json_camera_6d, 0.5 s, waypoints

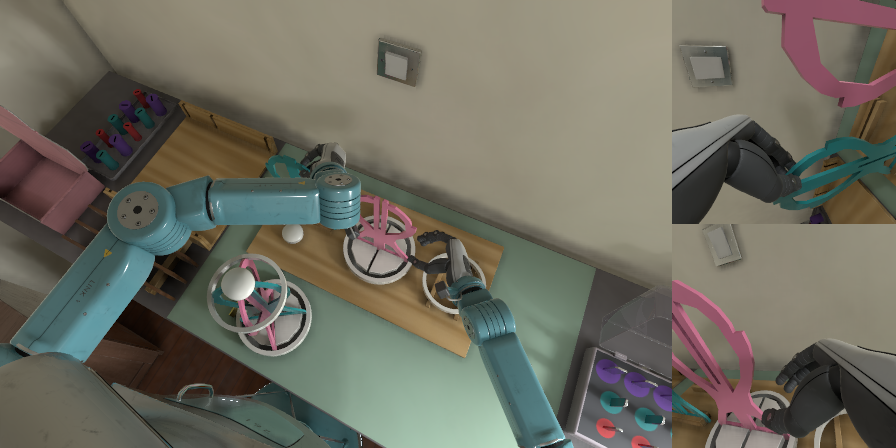R 180 56 822, -64 -10 76, 52 -78 34, 34, tips 15 22 124, 21 71 125, 4 72 125. L -57 -113 772, -61 0 80, -45 82 -34, 3, tips 15 -34 125, 21 -52 126, 4 -53 126. Base. Camera 936, -7 -42 -91
{"right": {"position": [0.180, 0.056, 0.822], "rotation": [-0.561, -0.613, -0.556, 0.522, -0.783, 0.337], "gripper": 0.034, "thumb": [0.015, 0.022, 0.124], "index": [0.021, 0.071, 0.125], "middle": [0.004, 0.072, 0.125]}, "left": {"position": [-0.057, -0.113, 0.772], "rotation": [0.655, 0.566, 0.500, -0.450, 0.824, -0.344], "gripper": 0.003, "thumb": [0.015, -0.034, 0.125], "index": [0.021, -0.052, 0.126], "middle": [0.004, -0.053, 0.126]}, "base": [0.000, 0.000, 0.000]}

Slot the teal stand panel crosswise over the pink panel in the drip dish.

{"right": {"position": [0.225, 0.123, 0.793], "rotation": [-0.797, -0.537, -0.276, 0.489, -0.842, 0.229], "gripper": 0.035, "thumb": [0.015, 0.022, 0.124], "index": [0.021, 0.072, 0.125], "middle": [0.004, 0.071, 0.125]}, "left": {"position": [-0.057, -0.113, 0.771], "rotation": [0.655, 0.567, 0.499, -0.450, 0.824, -0.344], "gripper": 0.000, "thumb": [0.020, -0.071, 0.106], "index": [0.018, -0.026, 0.111], "middle": [0.005, -0.042, 0.118]}, "base": [0.000, 0.000, 0.000]}
